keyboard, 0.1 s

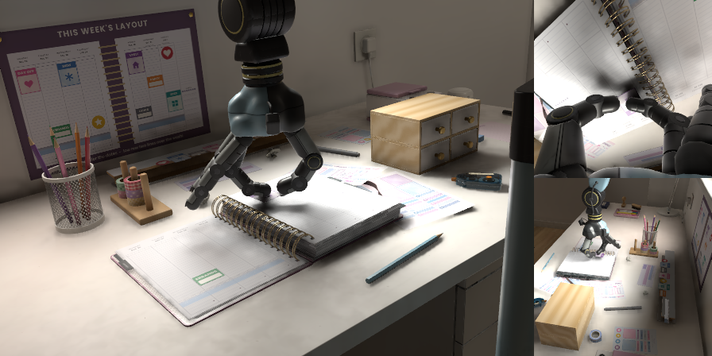R -17 315 757, 0 100 0, -100 0 -5, 8, tips 0 -17 158, 30 125 157, 0 14 160, -30 123 159. Base. Camera 361, -3 36 93, 100 9 0

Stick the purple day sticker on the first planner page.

> a3 f2 w3
